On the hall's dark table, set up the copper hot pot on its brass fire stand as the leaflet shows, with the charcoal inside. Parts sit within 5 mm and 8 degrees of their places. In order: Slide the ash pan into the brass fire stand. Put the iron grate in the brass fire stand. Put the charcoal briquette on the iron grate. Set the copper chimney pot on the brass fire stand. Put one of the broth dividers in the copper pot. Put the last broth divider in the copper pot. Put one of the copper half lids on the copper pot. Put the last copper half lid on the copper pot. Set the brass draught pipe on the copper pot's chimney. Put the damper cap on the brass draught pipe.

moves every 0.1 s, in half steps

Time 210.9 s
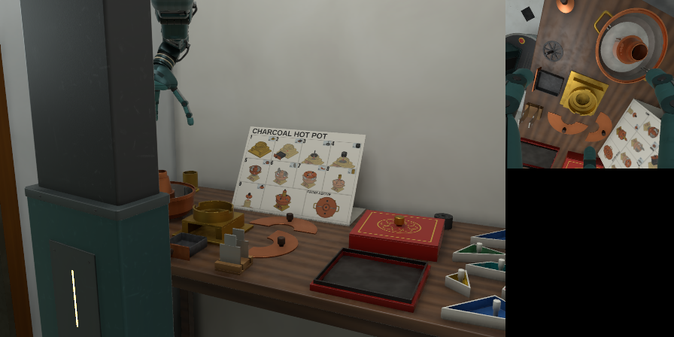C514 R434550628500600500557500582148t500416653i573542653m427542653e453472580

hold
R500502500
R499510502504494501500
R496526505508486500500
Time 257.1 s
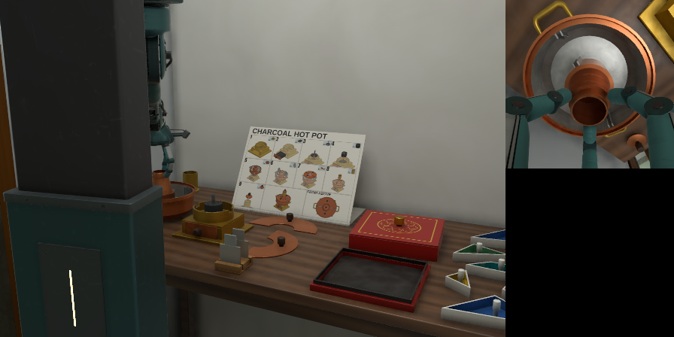C514 R424598662501600500475500403053t500465652i530518652m470517652e432539580

R500504500
hold
Rt500502500i497499500m503498500
Rt500504500i496497500m505497500
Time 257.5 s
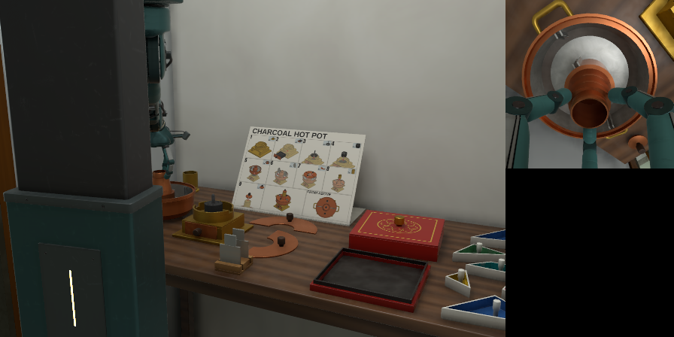C514 R424598662500600500475500403051t500466652i530517653m471517653e432539580

R500500500499500502500t500504500
Rt500504500i496497500m505497500
Rt500504500i496497500m505497500
Rt500499500i495497500m501499499
Rt500504499i494496498m508496497
Rt500514495i483490492m519489491
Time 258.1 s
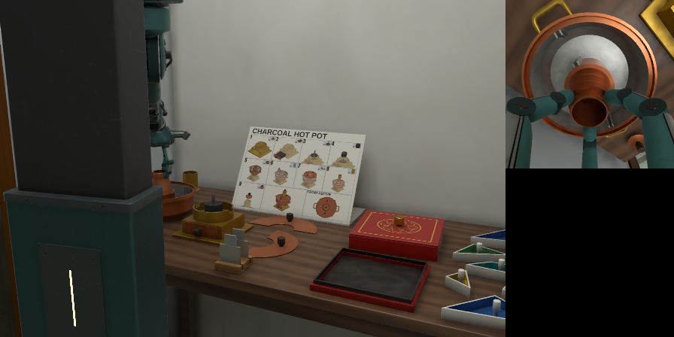C514 R424598662500600500475500403044t500469652i525515653m473516653e432539580

Rt500523490i473485485m529483484
Rt500524489i471483483m531482482
hold
Rt500523490
hold
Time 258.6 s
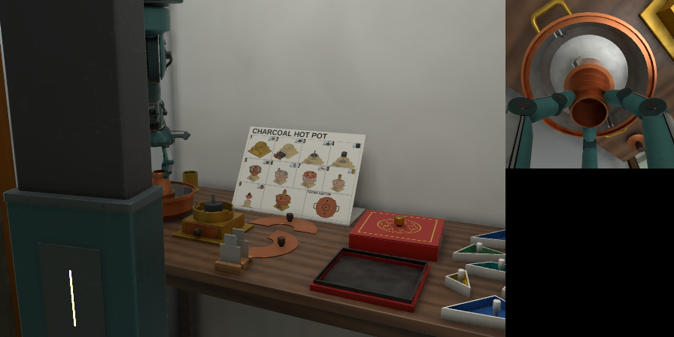C514 R424598662499600499476499403043t500471652i525515653m473515653e432539581

hold
R499488502
R499474502
R499464502
R499460502
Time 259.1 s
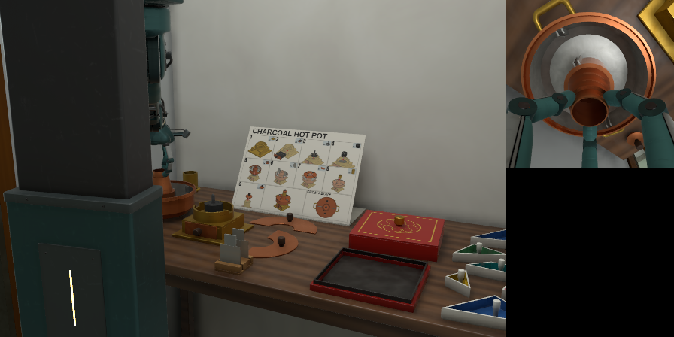C514 R424596662500600499475499403041t500471652i524514652m475515652e432539580

R501468498
R501472498
hold
hold
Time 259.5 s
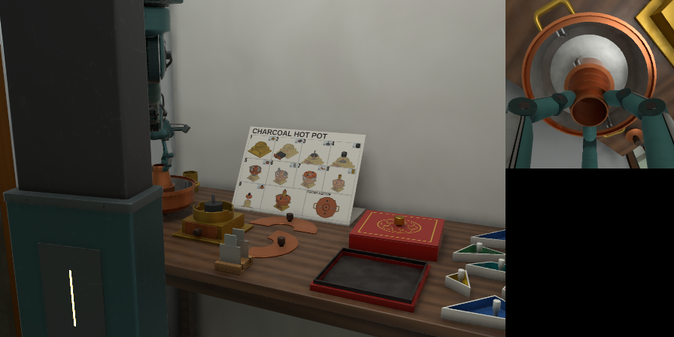C514 R424592662500600499475499403041t500471652i524514652m475515652e432539580

hold
R501484498
R501472498e500482500
R501460498e500468500
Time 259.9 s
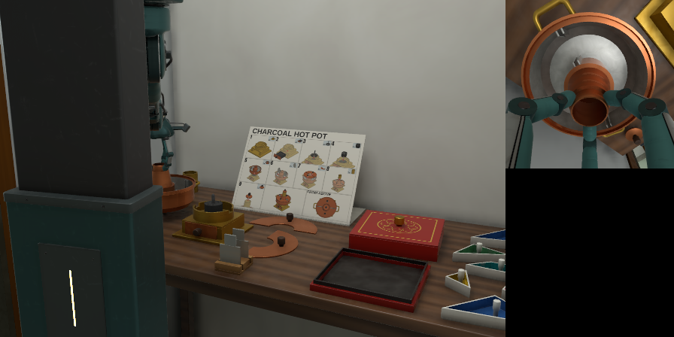C514 R424591663500600499475499403041t500471652i524514652m475515652e432538581

R501452498e498460499
R499446496e498460499
R499442496e498458501
R501444498e499456502
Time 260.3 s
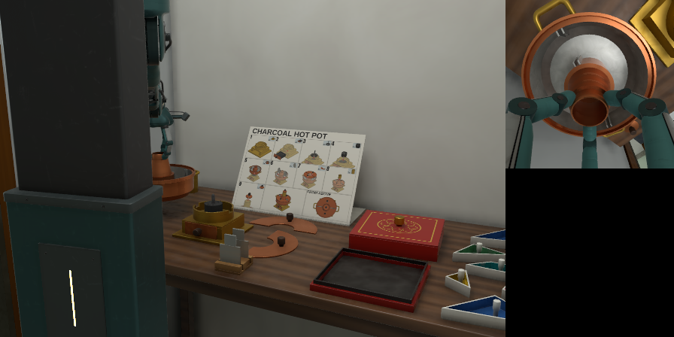C514 R424581663500600500475499403041t500471652i524514652m475515652e432529580

R501450498e499458502
R501452498e500460500
R501454498e500460500
R501450498e500460500
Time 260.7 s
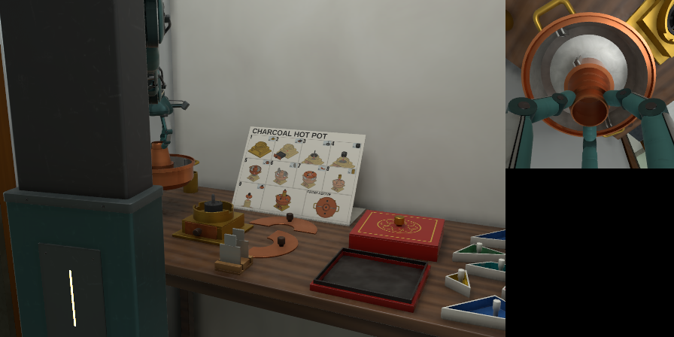C514 R424572663500600500475499403041t500471652i524514652m475515652e432520581

R501452496e500462500
R501454496e500460500
R501452496e498458499
R501448498e498456501
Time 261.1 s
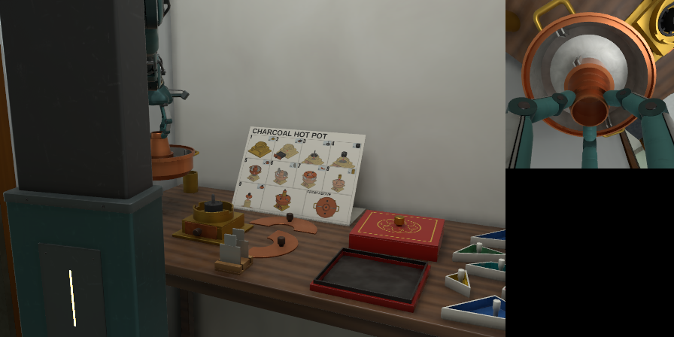C514 R424565663500600499475499403041t500471652i524514652m475515652e432512581

R499448498m529482483e498458501
R499450496e498460499
R501450496e500458500
R501450498e500456500
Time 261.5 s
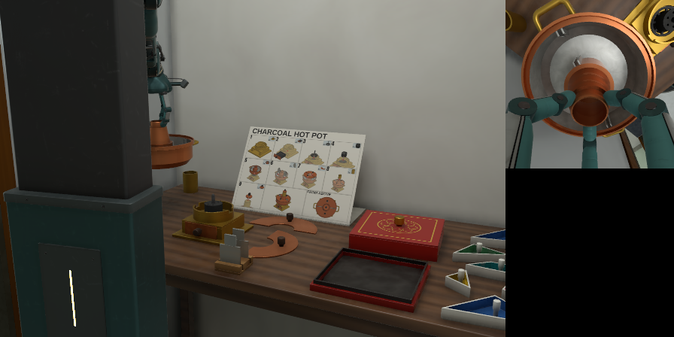C514 R424555663500600499475499403041t500471652i524514652m475515652e432503580

R501450498e499458502
R501452496e498460499
R501454496e498458499
R501460496e500458500
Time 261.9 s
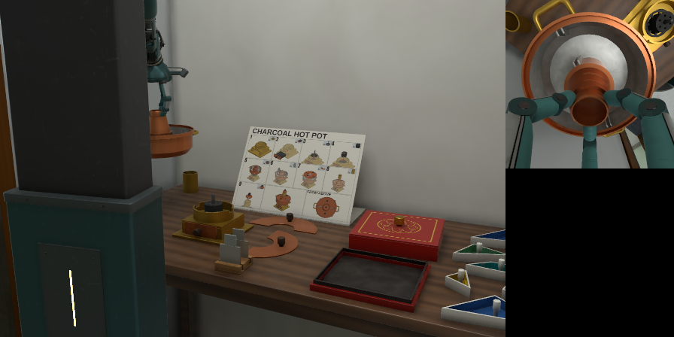C514 R424547663500600500475499403041t500471652i524514652m475515652e432494580

R499472498m529482483e499472498
R499484496m529482483
Rm529482483
Rm529482483
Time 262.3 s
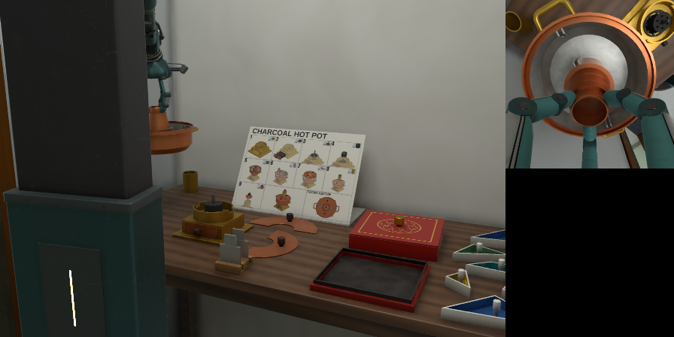C514 R424545662500600499475499403041t500471652i524514652m475515652e432491580

Rm529482483
Rm529482483
R504488495502502501500m529482483
R518492480502514499500m529482483
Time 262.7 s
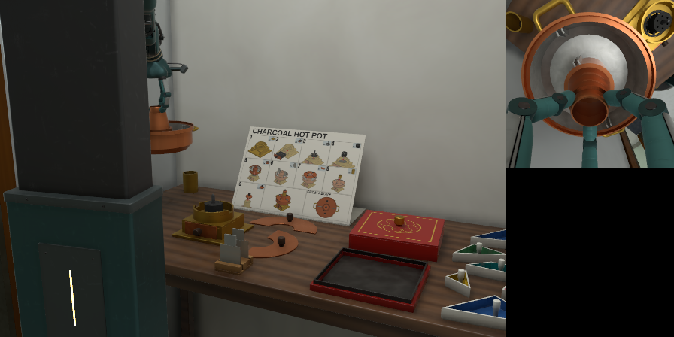C514 R424544663499600500475500403041t500471652i524514652m475515652e432492580

R534500464501524498500m529482483
R545508453500532500500m529482484
R549510448500536500500m529482483
R551510448500538500500m529482483
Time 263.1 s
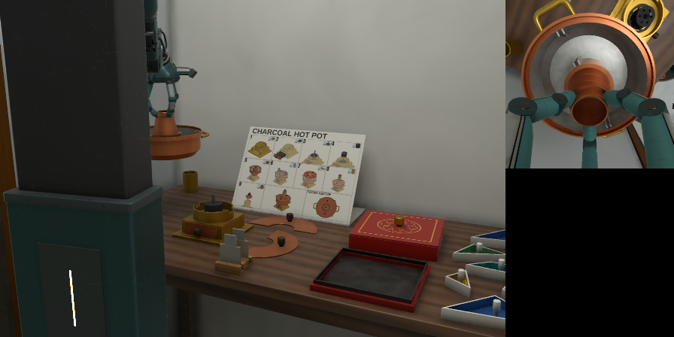C514 R433548654500600500454500411041t500471652i524514652m475515652e435503574

R553512449500538500500m529482483
R550514450501538498500i471484483m529482483
R550514450501536498500i471484483m529481484
R550514450500536500500i471484483m529481484
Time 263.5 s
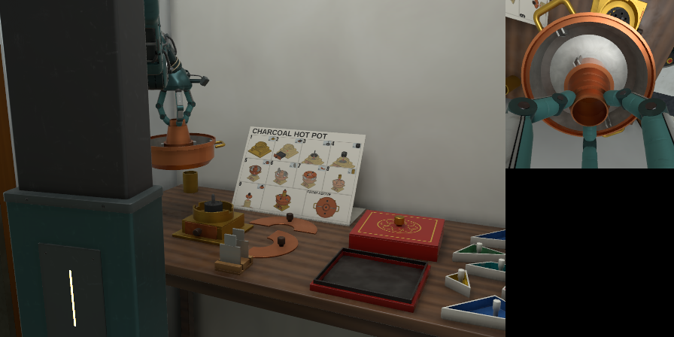C514 R444553643500600501430501428041t500471652i524514652m475515652e439512566

R551514448500538500500i471484483m529481483
R551514448500538500500i471484483m529481483
R548516450500536500500i471484483m529481483
R550516450499536498500i471484483m529481483
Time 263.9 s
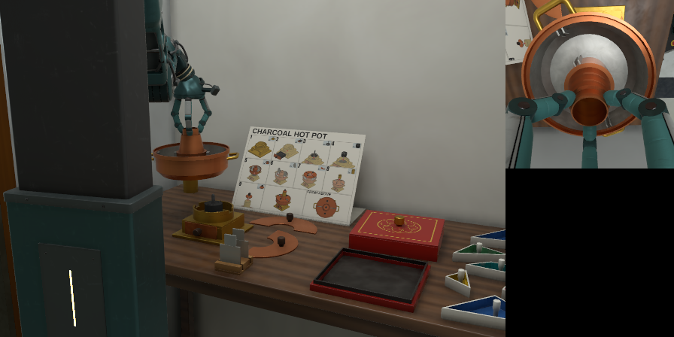C514 R456558632500600501413500451041t500471652i524514652m475515653e443519560

R550516450499536498500i471484483m528481483
R550516450500538500500i471484483m528481483
R548518450500536500500i471484483m528481483
R543526454500532500500i471484483m528481483
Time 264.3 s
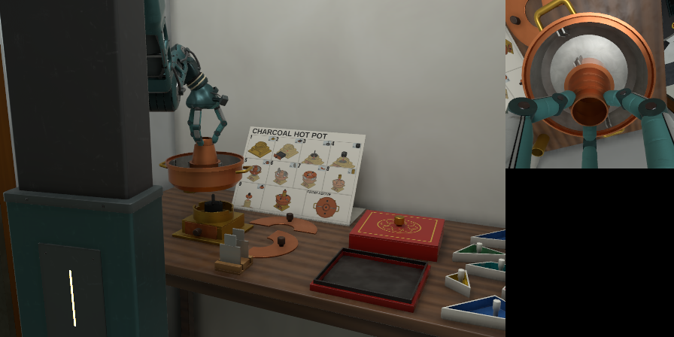C514 R467564622500600500403500477041t500471652i524514652m475515653e447524553

R536536463500526500500i471484483m528481483
R519538478500516500500i471484483m528481483
R507534492i471484483m528481483
R501518498500500500500i471484483m528481483
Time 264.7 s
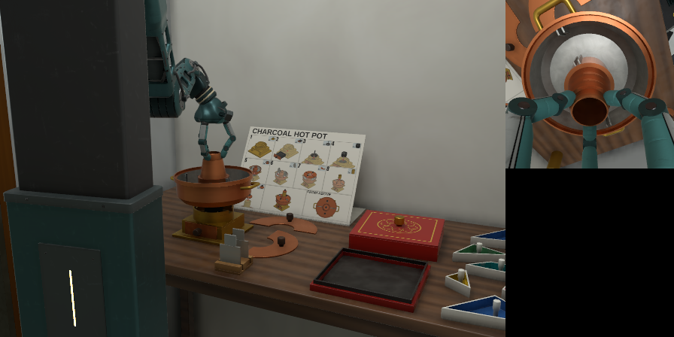C514 R472574617500600500400500490041t500471652i524514652m475515653e449526550

Ri471484483m528481483
Ri471484483m528481483
R499488498i471484483m528481483
Ri471484483m528481483
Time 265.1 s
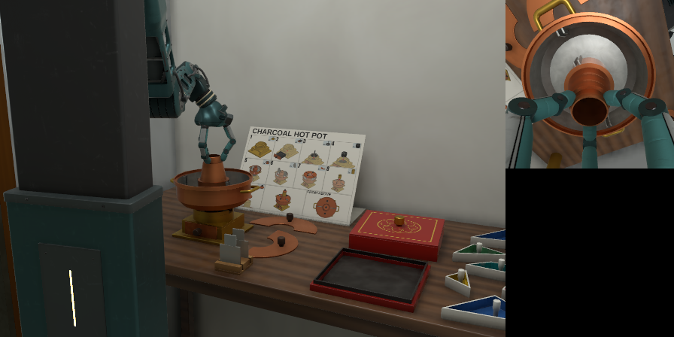C514 R472575617500600500400500490041t500471652i524514652m475515653e449526549

Ri471484483m528481483
R499490498i471484483m528481483
R499488498i471484483m528481483
Ri471484483m528481483
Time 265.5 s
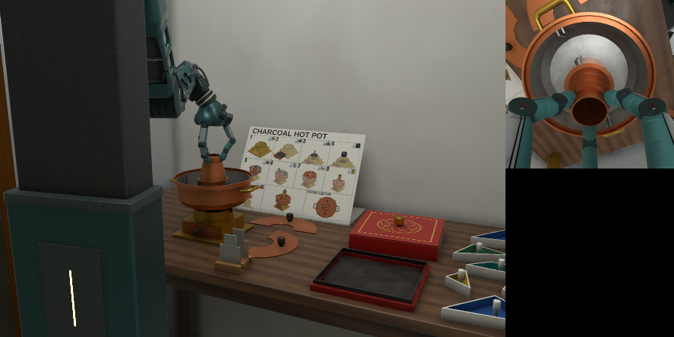C514 R472575617500600500401500490041t500471652i524514652m475515653e449526549

Ri471484483m528481483
Ri471484483m528481483
Ri471484483m528481483
Ri471484483m528481483
R498494499501498502500i471484483m528481483
R500498500501494502500i471484483m528481483
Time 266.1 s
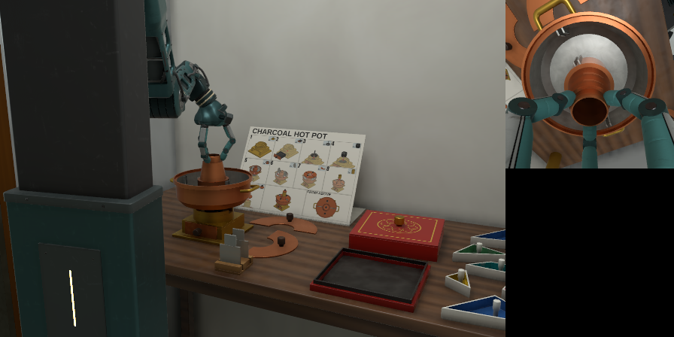C514 R472575617500600500401500490041t500471652i524514652m475515653e449526549

R500498500501494502500i471484483m528481483
R501498498i471484483m528481483
R501500498500498500500i471484483m528481483
R499502498i471484483m528481483
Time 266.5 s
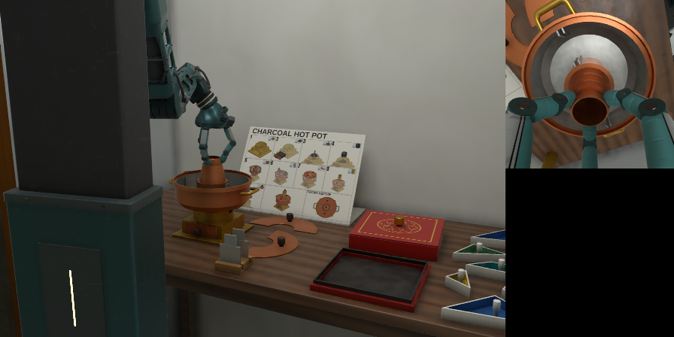C514 R472577617498600500401498486041t500471652i524514652m475515653e450527549

R499500498i471484483m528481483
R499500498i471484483m528481483
R501500498i471484483m528481483
R501500498i471484483m528481483
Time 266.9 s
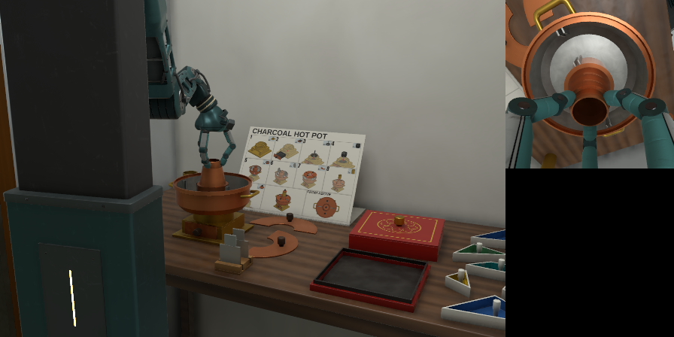C514 R471579617498600500401498486041t500471652i524514652m475515653e449527549

R501498498i471484483m528480483
R499496498i471484483m528480483
R499496498i471484483m528480483
Ri471484483m528480483
Ri471484483m528480483
Ri471484483m528480483
R501492498i471484483m528480483
Ri471484483m528480483
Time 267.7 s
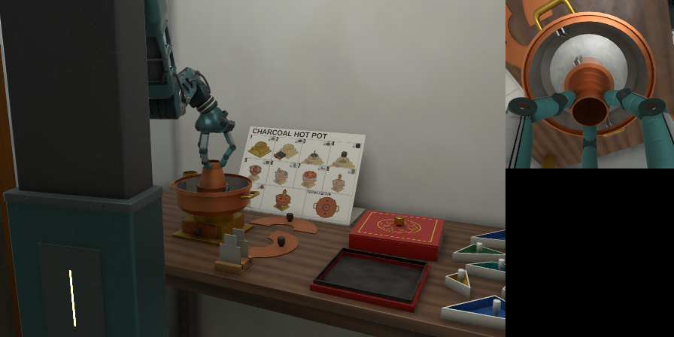C514 R472579617498600500401498486041t500471652i524514652m475515653e450527549

Ri471484483m528480483
Ri471484483m528480483
R501492498i471484483m528480483
Ri471484483m528480483
Ri471484483m528480483
Ri471484483m528480483
R499498498t500516493i479489489m520485489
Rt500505499i493496498m506495498
Rt500499500i501500500m499500500
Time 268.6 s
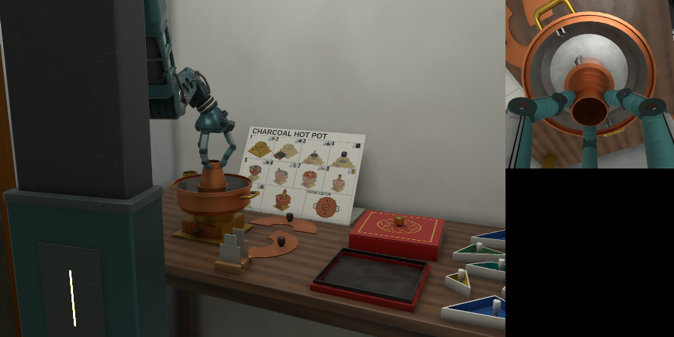C514 R472579617498600501401498486042t500470652i525515653m474515653e449527548

Rt500499500m499501500
Rt500499500i501501500m499501500
Rt500498500i502501500m499501500
Rt500498499m498501499
hold
Ri502501500
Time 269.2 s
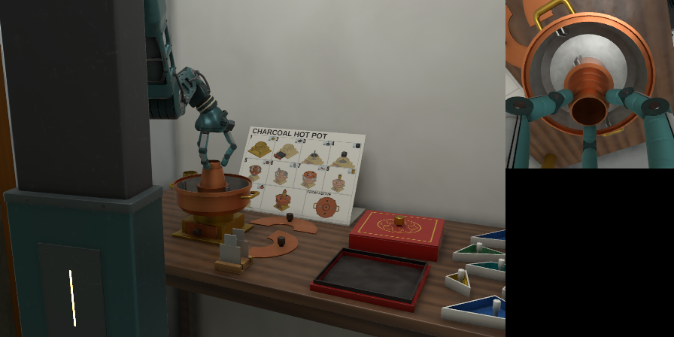C514 R471579617498600501401498486049t500467652i528516653m471517653e449527548

Rt500500501
Rt500500501
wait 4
R502502501
hold
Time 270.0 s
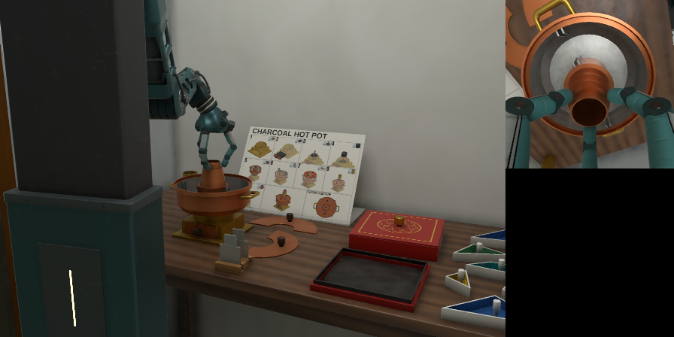C514 R472580617498600501401498486051t500467652i529517653m470517652e450527548

hold
R500496500t500499500
R500478500t500496500i503501500m498501500
R500458494499500498500t500503500i497498500m502499500
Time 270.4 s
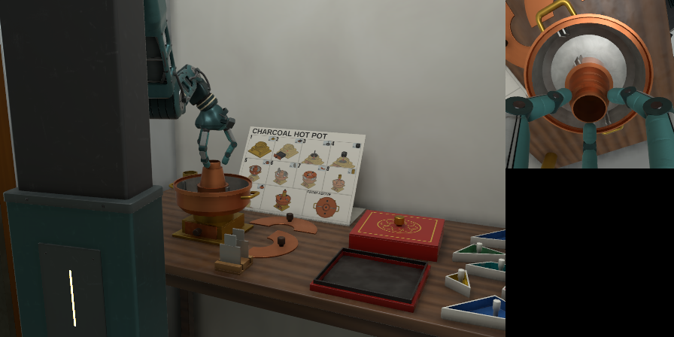C514 R472576617498600501401498486053t500465652i530518653m470517652e450527549

R507458462499502498500t500510500i491495500m507496500
R515472427t500512500i489493500m510494500
R522496404501502498500t500512500i489494499m510494500
R524518397t500505500i494497499m506497500
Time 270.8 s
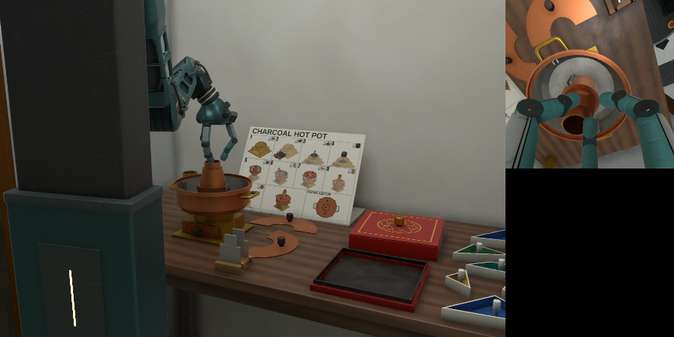C514 R475572601500600501401500487027t500479653i519511653m480512652e450532538

R524538399498502499500t500504500i496498500m504497500
R521550406498504501500t500502499i498499499m502499499
R520556410t500507497i492495496m508495496
R520556410500502500500t500501499i498499499m502499499
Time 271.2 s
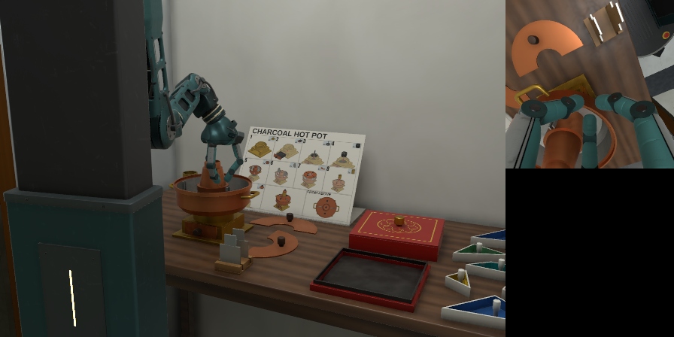C514 R480583580499600500401499489015t500484651i513508650m485508650e449538517

R521556406t500504499i494497498m506497498
R521554406501502498500t500507497i491495496m509495496
R521554408t500508497i490494495m510494495
R519552414498504499500t500495502i506504503m495503503
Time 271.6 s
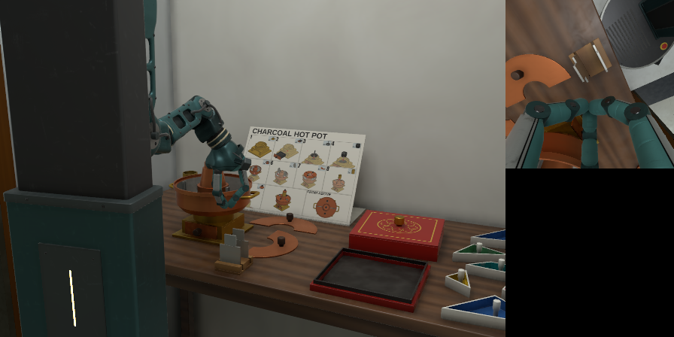C514 R485595559499600501400500491001t500490649i506504648m492504648e443539498

R514542431t500492504
R510530453
R505516474
hold
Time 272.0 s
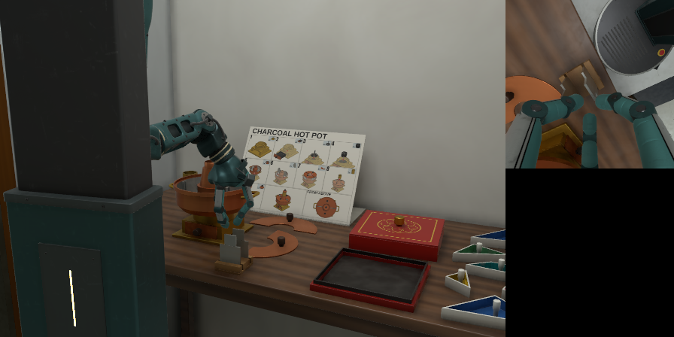C514 R487601550499600500400499492019t500482652i515509652m485509652e438538491

hold
hold
hold
R504514499
R509530497
